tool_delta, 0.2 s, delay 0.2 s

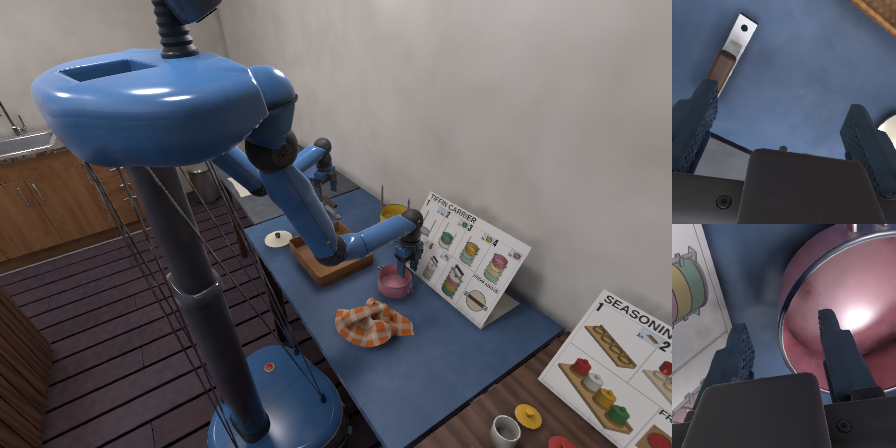R 207 876 948, -1 100 0, -83 -1 -56, 50. L -91 769 1361, 0 100 1, -60 0 -80, 94. Base. Camera 1749, -4 57 82, 100 6 0

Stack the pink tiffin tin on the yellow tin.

R501499522501500500500 L499500500500500500500
